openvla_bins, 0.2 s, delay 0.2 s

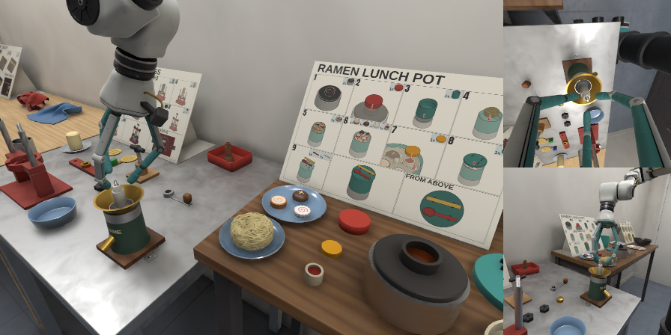R -254 17 544, -36 81 47, -88 -12 -46, 39, tips 0 -26 200, 22 13 200, -22 13 200. Camera 441, 0 -88 -47

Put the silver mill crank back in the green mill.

132 125 154 128 132 119 60 128 128 128 128 128 128 128 128 128
